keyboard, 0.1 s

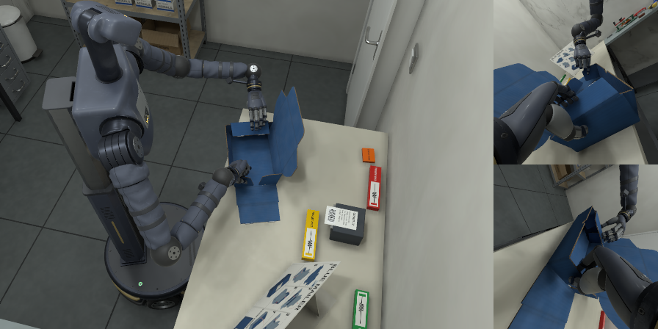R 5 1374 920, 50 87 4, -9 0 100, 0, tips 16 41 124, 17 52 125, 6 43 69, -10 40 61, -21 39 56. L 39 1350 1186, 4 89 -46, -8 46 89, 57, tips 15 -11 125, 21 -82 125, 4 -84 125, -12 -83 122, -27 -84 109. Base. Camera 1437, 1 81 59, 100 -1 0

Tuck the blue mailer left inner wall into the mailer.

R> a1 r1 L> x15
